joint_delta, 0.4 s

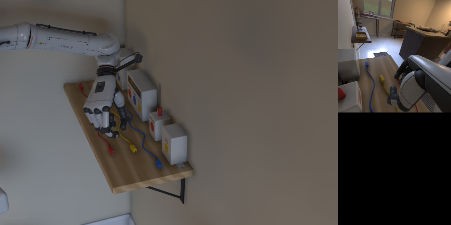R joints 11 19 91 -76 114 118, 524 -274 38, 13 -35 -93, -90 -44 4, 13, tips 24 42 155, 25 91 156, 9 62 106, -14 57 94, -30 55 85. Torso joints 308. Base. Camera -364 -1525 1050, 56 64 -52, 76 -65 1

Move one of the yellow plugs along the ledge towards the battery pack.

R506519473493544501499t500500500i500500500m500500500r500500500l500500501 B500500500
